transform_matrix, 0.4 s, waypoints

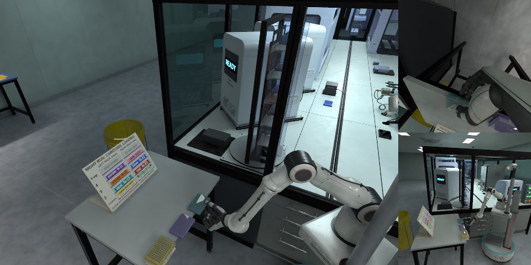R 560 491 9, 97 25 0, 0 -1 -100, 30, tips 22 41 176, 33 93 178, 9 93 177, -14 57 93, -30 55 84. Base. Camera -278 898 1094, 78 -34 -53, -40 -92 -1
matrix: 0.246 0.002 0.969 0.560 -0.969 -0.009 0.246 0.491 0.009 -1.000 0.000 0.009; gripper: 0.030; thumb: 0.022 0.041 0.176; index: 0.033 0.093 0.178; middle: 0.009 0.093 0.177; ring: -0.014 0.057 0.093; little: -0.030 0.055 0.084
base: 0.000 0.000 0.000

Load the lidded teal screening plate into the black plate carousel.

matrix: 0.250 -0.001 0.968 0.567 -0.968 -0.009 0.250 0.496 0.009 -1.000 -0.003 0.009; gripper: 0.034; thumb: 0.021 0.038 0.177; index: 0.033 0.094 0.178; middle: 0.009 0.094 0.178; ring: -0.014 0.057 0.094; little: -0.029 0.056 0.084
